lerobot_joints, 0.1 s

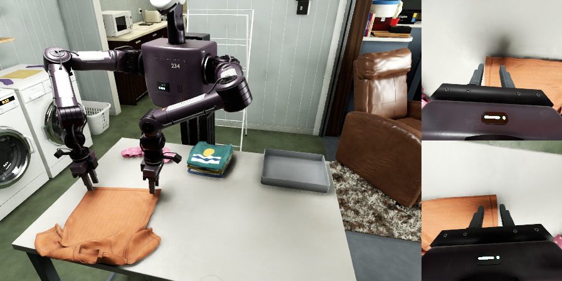R joints 103 36 -127 95 -56 12 39, 497 -178 832, -2 10 -99, -94 -33 -2, 36. L joints 96 27 -114 107 -62 -2 -87, 425 58 833, 2 -10 -99, 97 25 0, 36. Torso joints 703. Base. Camera 1092 572 1513, -80 -33 -51, -37 93 -1
{"right_j1.pos": 103.5, "right_j2.pos": 35.9, "right_j3.pos": -126.6, "right_j4.pos": 95.1, "right_j5.pos": -56.0, "right_j6.pos": 12.3, "right_j7.pos": 39.2, "right_grip.pos": 33, "left_j1.pos": 95.6, "left_j2.pos": 26.9, "left_j3.pos": -113.7, "left_j4.pos": 106.7, "left_j5.pos": -62.1, "left_j6.pos": -1.6, "left_j7.pos": -87.1, "left_grip.pos": 33, "t1.pos": 703.4, "forward.pos": 0.0, "left.pos": 0.0, "turn_left.pos": 0.0}

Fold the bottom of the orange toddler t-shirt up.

{"right_j1.pos": 103.3, "right_j2.pos": 35.6, "right_j3.pos": -126.5, "right_j4.pos": 94.7, "right_j5.pos": -55.9, "right_j6.pos": 12.4, "right_j7.pos": 39.1, "right_grip.pos": 33, "left_j1.pos": 95.5, "left_j2.pos": 27.0, "left_j3.pos": -113.9, "left_j4.pos": 106.4, "left_j5.pos": -62.0, "left_j6.pos": -1.5, "left_j7.pos": -87.5, "left_grip.pos": 33, "t1.pos": 703.4, "forward.pos": 0.0, "left.pos": 0.1, "turn_left.pos": 0.0}
